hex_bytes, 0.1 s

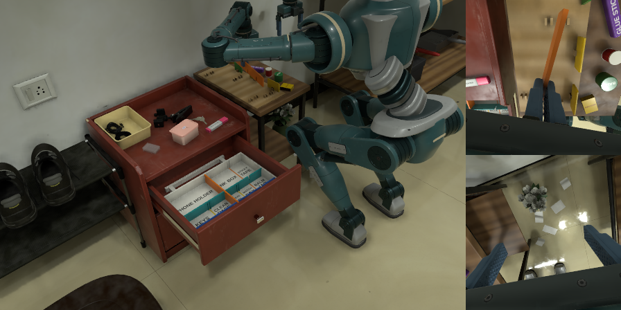R 208 788 1839, 1 100 0, 83 0 55, 110. L -5 763 1494, 0 100 1, 90 0 43, 4. Base. Camera 1386, -4 64 77, 100 7 0

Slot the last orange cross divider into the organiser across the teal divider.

8008008008008008000006CF7598407F28017DAFFE800800800
